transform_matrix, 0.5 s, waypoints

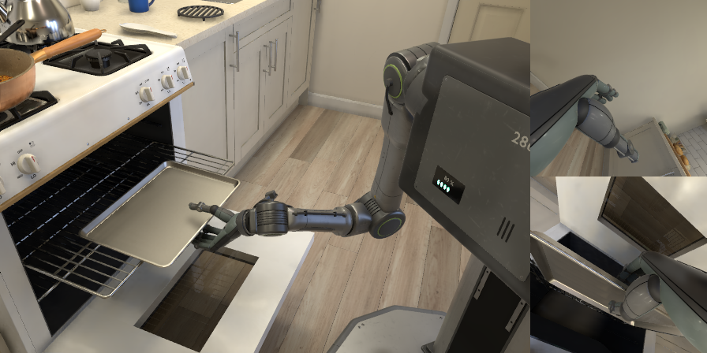R 489 -507 606, 68 -72 14, 10 -9 -99, 30, tips 18 32 148, 25 80 149, 5 80 149, -15 81 144, -33 83 130. L 661 507 894, 93 -37 3, -38 -93 4, 114, tips 18 13 147, 25 -124 148, 5 -124 149, -15 -125 145, -33 -123 122. Camera 663 385 1340, -32 -76 -56, -93 37 3
right matrix: -0.725 0.105 0.681 0.489 -0.689 -0.094 -0.718 -0.507 -0.011 -0.990 0.141 0.606; gripper: 0.030; thumb: 0.018 0.032 0.148; index: 0.025 0.080 0.149; middle: 0.005 0.080 0.149; ring: -0.015 0.081 0.144; little: -0.033 0.083 0.130
left matrix: -0.015 -0.376 0.927 0.661 0.049 -0.926 -0.375 0.507 0.999 0.039 0.033 0.894; gripper: 0.114; thumb: 0.018 0.013 0.147; index: 0.025 -0.124 0.148; middle: 0.005 -0.124 0.149; ring: -0.015 -0.125 0.145; little: -0.033 -0.123 0.122

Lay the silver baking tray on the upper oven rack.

right matrix: -0.679 0.061 0.732 0.474 -0.734 -0.059 -0.676 -0.488 0.002 -0.996 0.085 0.610; index: 0.025 0.081 0.149; ring: -0.015 0.082 0.144
left matrix: -0.017 -0.376 0.927 0.661 0.048 -0.926 -0.375 0.507 0.999 0.038 0.033 0.894
